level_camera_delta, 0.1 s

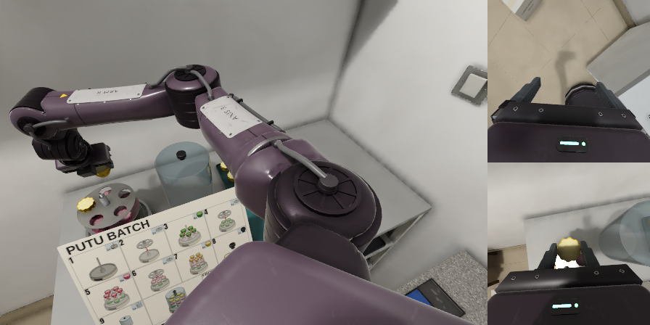R -413 497 482, -17 85 51, 95 0 32, 45. L -564 664 -122, -10 99 4, 40 0 92, 110. Base. Head -66 45. Camera 749, 0 70 71, 100 0 0

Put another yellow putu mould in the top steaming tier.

R479541490500501500494 L500501499500500500500 B500500500
